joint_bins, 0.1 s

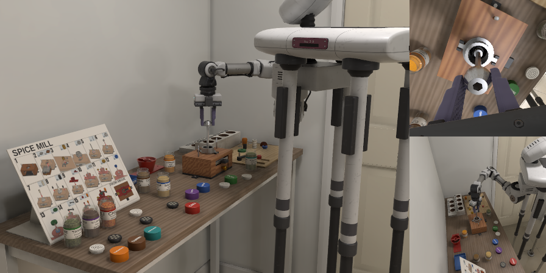R joints 49 106 -76 127 -69 91 -68, 587 110 212, 0 0 -100, -53 -85 0, 35. Torso joints 685. Base. Camera -942 1361 620, 76 -61 -23, -63 -78 0

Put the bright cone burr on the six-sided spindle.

128 127 127 128 127 127 128 1 128 128 128 128
